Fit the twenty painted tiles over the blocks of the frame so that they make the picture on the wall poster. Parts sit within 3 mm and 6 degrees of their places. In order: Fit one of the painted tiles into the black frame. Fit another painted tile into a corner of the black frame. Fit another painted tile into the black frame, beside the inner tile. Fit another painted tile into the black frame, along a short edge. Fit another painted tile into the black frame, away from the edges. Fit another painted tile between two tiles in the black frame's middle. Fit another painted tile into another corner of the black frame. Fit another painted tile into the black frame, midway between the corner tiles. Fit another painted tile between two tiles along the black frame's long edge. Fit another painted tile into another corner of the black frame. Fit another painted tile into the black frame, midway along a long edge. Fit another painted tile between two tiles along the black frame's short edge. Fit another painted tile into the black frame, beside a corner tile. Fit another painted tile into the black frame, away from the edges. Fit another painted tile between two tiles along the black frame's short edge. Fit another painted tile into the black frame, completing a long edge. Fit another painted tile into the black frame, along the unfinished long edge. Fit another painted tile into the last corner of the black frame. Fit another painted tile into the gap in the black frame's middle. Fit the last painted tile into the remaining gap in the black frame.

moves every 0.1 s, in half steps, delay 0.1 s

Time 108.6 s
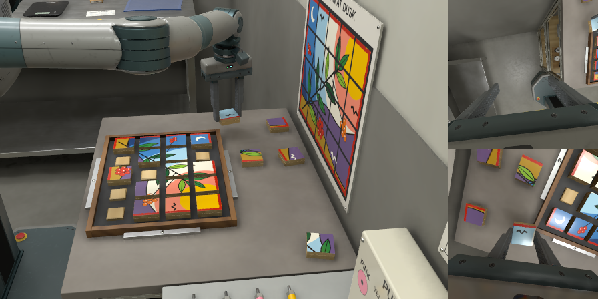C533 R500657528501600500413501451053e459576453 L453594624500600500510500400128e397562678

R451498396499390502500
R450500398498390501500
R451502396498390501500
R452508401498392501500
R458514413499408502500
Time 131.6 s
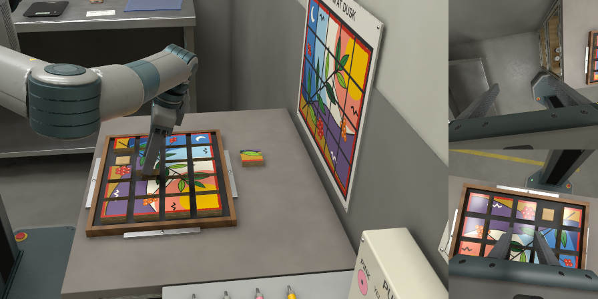C533 R453660477467594496490500599053e439579404 L453594624500600500510500400128e397561678

R498526499501500498500
R498516499
R498508499501500498514
R499502498500500500504
R498496499
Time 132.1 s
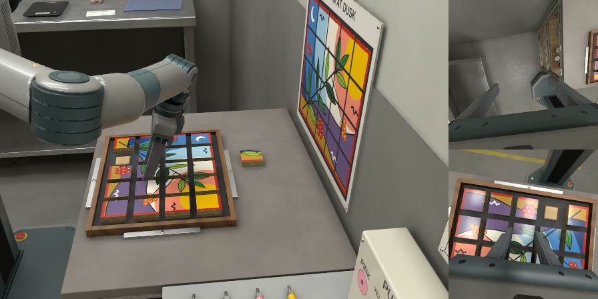C533 R453664477468595496490500599060e439581404 L453594624500600500510500400128e397561678

R498474499
R502448501500496500507
R521444506501484498500
R550458514502464494500
R588480527502438492500
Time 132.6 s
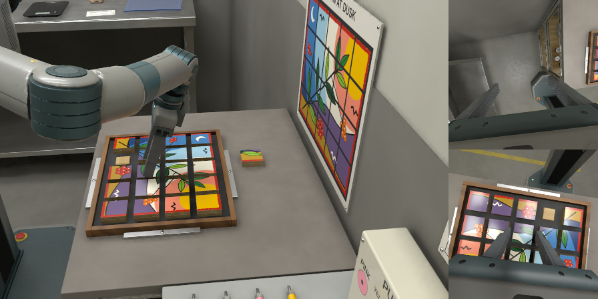C533 R455657477468595495484500599064e441578406 L452594624500600500510500400128e397561678

R621492537503416490500e559488598
R642498543505402489500e560490609
R647498544508396488500
R647498544510396488500
R647500544511396491500
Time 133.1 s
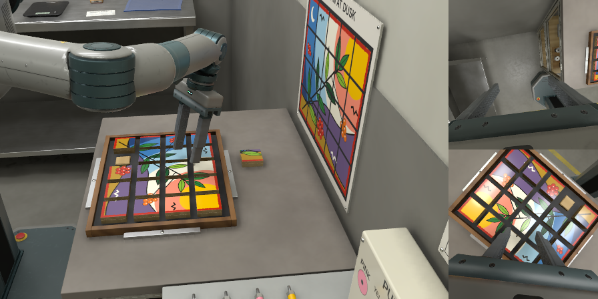C533 R483656486482597483427499568064e452576427 L453594624500600500510500400128e397561678

R647508544511396491500
R642516543512400493500
R619524536510416495500
R590526526507436496500
R552520513506462495500
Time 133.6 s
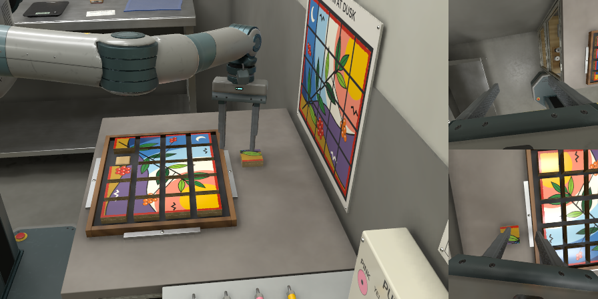C533 R510658495497599484400498508064e457578441 L453594624500600500510500400128e397561678

hold
hold
hold
hold
R501522498500498500500
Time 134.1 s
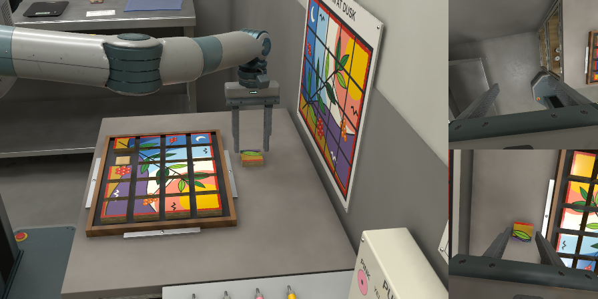C533 R517661497501599486400500492064e458580445 L452594624500600500510500400128e397561678

R501544498
R499544498500498500500
R499526498500498500482
R498508499
hold
